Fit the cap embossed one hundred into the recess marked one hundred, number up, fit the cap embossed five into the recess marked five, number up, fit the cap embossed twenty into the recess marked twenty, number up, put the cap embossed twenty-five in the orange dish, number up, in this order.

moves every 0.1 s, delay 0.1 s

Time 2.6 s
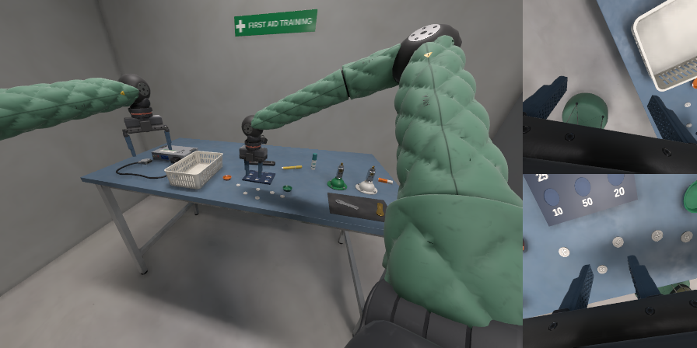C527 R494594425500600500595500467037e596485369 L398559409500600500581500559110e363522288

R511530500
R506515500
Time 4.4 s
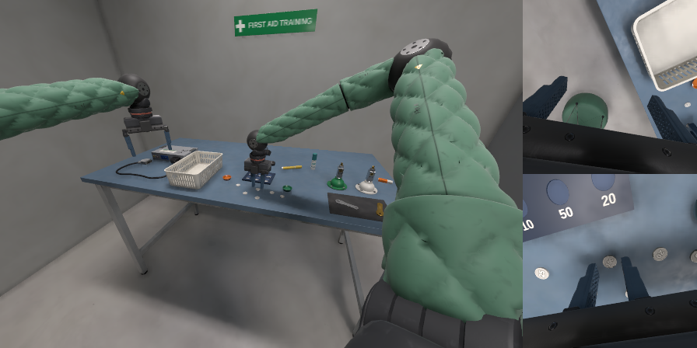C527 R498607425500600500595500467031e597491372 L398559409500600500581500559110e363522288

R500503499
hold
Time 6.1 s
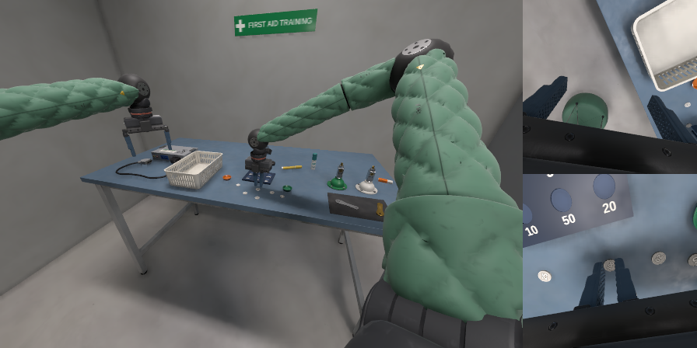C527 R500605429500600501595501467015e599491371 L398559409500600500581500559110e363522288

hold
hold
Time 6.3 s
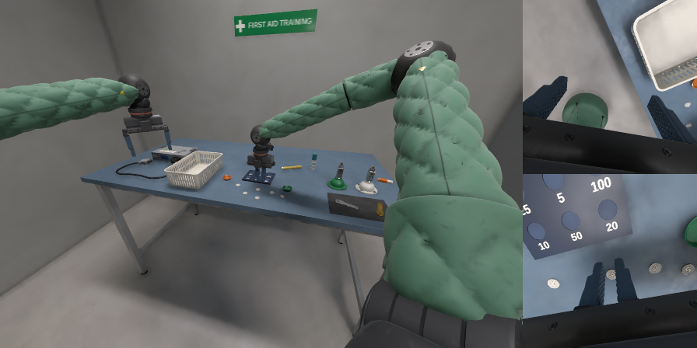C527 R501603432500600500595501467015e599492371 L398559409500600500581500559110e363522288

hold
R496496490500500500517
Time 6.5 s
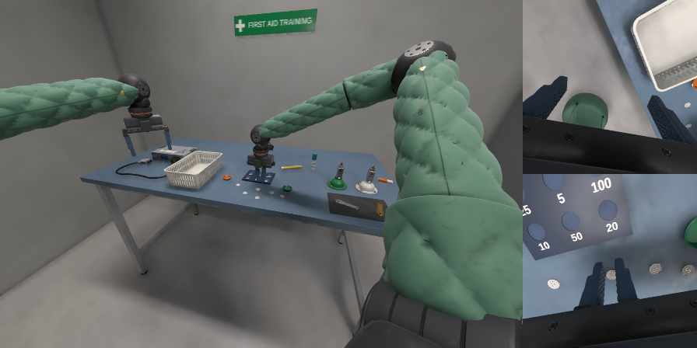C527 R501603432500600500595500467015e599491371 L398559409500600500581500559110e363522288

R493496483
R492503481
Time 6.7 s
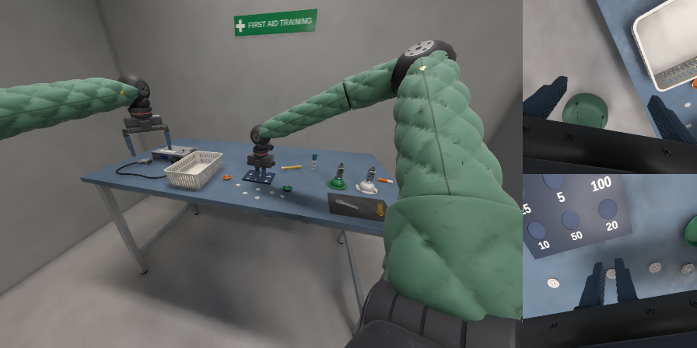C527 R501603431500600500595500467021e599491371 L398559409500600500581500559110e363522288

R493510484
R496509490
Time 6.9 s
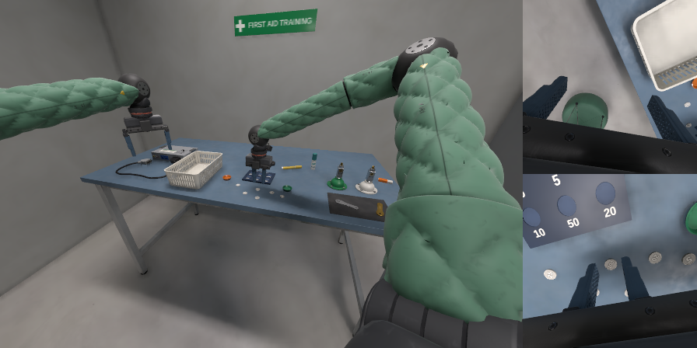C527 R499603428500600500595501467032e599490371 L398559409500600500581500559110e363522288

hold
hold
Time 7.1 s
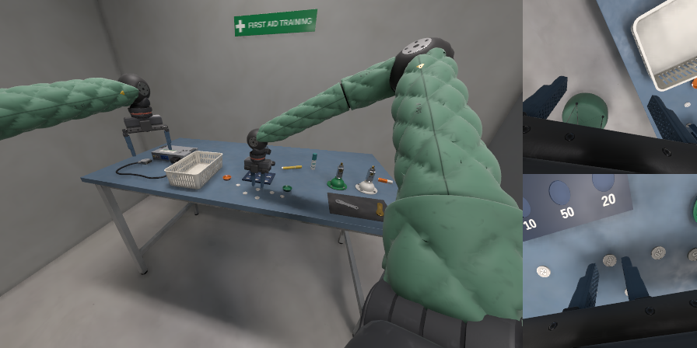C527 R498606425500600500595500467032e597490372 L398559409500600500581500559110e363522288

R500498498
hold
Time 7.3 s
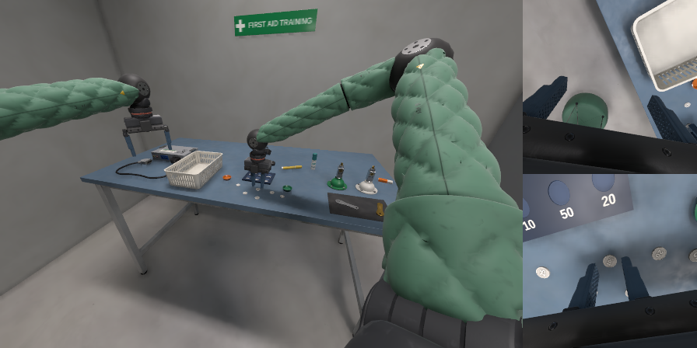C527 R498606425500600500595500467032e598490371 L398559409500600500581500559110e363522288

hold
hold
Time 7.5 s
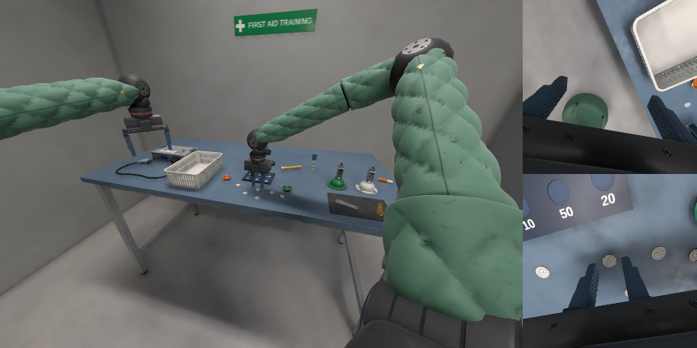C527 R498606425500600500595500467032e598490371 L398559409500600500581500559110e363522288

hold
R500498498
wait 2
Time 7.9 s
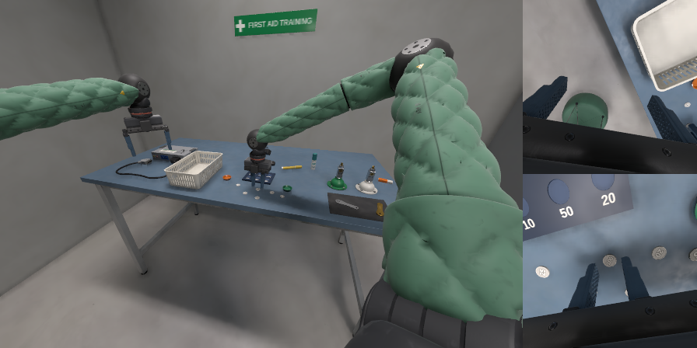C527 R498606425500600500595500467032e598490371 L398559409500600500581500559110e363522288

hold
R500504499
R500509500
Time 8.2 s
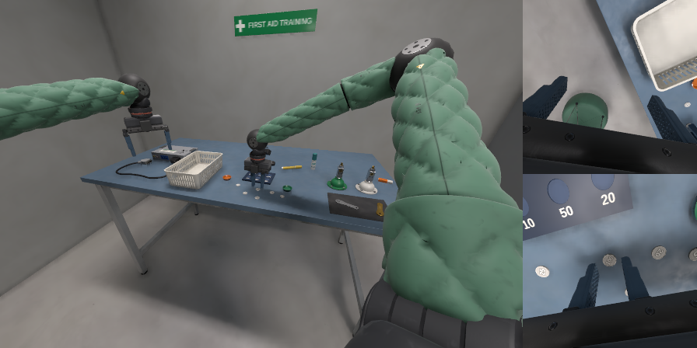C527 R498606425500600500595500467032e598490371 L398559409500600500581500559110e363522288

R500510500
R500507499
